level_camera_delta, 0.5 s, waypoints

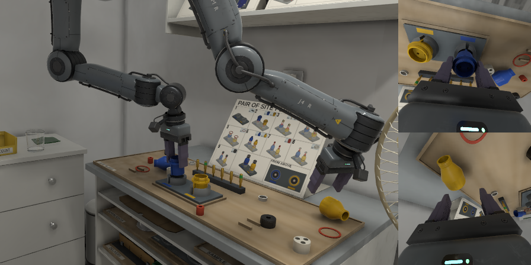R 356 302 858, -11 89 44, -96 1 -26, 68. L -53 302 1022, 9 99 8, -67 0 75, 53. Base. Camera 398, 1 20 98, 100 -6 0

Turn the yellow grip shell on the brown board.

R526519493450488484500 L501510499500500500491 B500500500
